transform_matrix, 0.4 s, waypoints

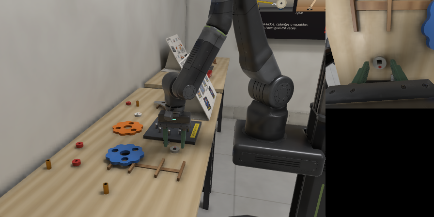R 379 174 32, 0 0 -100, 100 9 0, 51. Base. Camera 184 1013 494, 26 -90 -35, -96 -27 0
matrix: -0.088 0.996 0.002 0.379 0.996 0.088 0.000 0.174 0.000 0.002 -1.000 0.032; gripper: 0.051
base: 0.000 0.000 0.000

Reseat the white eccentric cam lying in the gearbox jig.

matrix: -0.102 0.995 0.002 0.378 0.995 0.102 -0.001 0.170 -0.001 0.002 -1.000 0.013
